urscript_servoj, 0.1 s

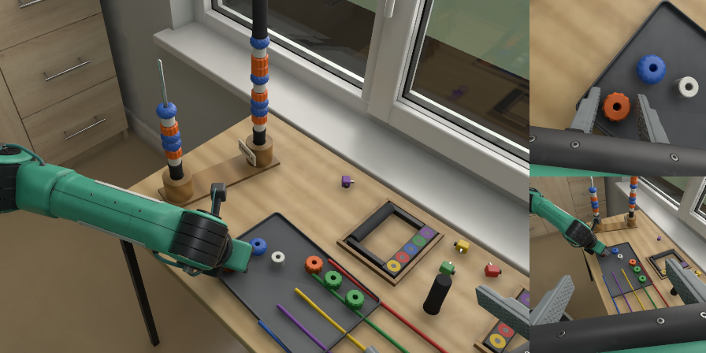R joints 30 58 5 137 -78 73 -12, 434 -221 393, 43 79 -44, 90 -40 16, 110. L joints 53 37 -76 116 -151 96 92, 558 164 28, 48 19 -86, 36 -93 0, 42. Torso joints 459. Base. Camera 160 -249 817, 54 45 -71, 65 -76 1
servoj([0.5278, 1.0103, 0.0924, 2.3958, -1.3657, 1.2660, -0.2179]) # right
rq_move(0) # right
servoj([0.9276, 0.6485, -1.3276, 2.0172, -2.6336, 1.6696, 1.6143]) # left
rq_move(158) # left
set_torso([0.459])
set_base([0.000, 0.000, 0.0000])

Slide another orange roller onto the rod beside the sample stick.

servoj([0.9245, 0.6490, -1.3295, 2.0155, -2.6371, 1.6650, 1.6148]) # left
